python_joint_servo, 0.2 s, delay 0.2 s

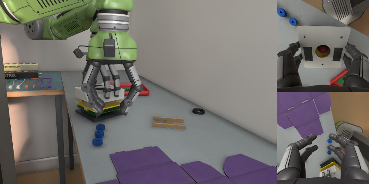R joints -8 -12 53 66 129 137 -62, 483 -143 125, 0 0 -100, -95 -31 0, 32, tips 19 -24 147, 18 24 146, -18 23 146, -18 -23 146. L joints -19 -29 37 99 52 -136 39, 348 104 85, 0 -1 -100, -85 53 -1, 110, tips 18 63 147, 18 -63 147, -18 -63 147, -18 63 147. Torso joints 764. Base. Camera 632 -545 270, -22 94 -26, 97 24 4
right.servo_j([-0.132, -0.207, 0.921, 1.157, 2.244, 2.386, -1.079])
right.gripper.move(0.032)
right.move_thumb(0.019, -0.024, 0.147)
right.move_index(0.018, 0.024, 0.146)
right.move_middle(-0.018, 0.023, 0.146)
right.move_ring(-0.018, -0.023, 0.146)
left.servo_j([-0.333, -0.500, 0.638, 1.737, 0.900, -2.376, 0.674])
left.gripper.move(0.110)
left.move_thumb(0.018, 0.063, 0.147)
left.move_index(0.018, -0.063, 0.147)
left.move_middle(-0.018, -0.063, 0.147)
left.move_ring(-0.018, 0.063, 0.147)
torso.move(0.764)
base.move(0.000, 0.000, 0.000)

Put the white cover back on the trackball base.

right.move_thumb(0.019, -0.024, 0.146)
right.move_index(0.018, 0.024, 0.147)
right.move_middle(-0.018, 0.024, 0.146)
left.servo_j([-0.332, -0.487, 0.610, 1.729, 0.872, -2.336, 0.645])
left.gripper.move(0.095)
left.move_thumb(0.018, 0.045, 0.149)
left.move_index(0.018, -0.035, 0.149)
left.move_middle(-0.018, -0.032, 0.148)
left.move_ring(-0.018, 0.034, 0.149)
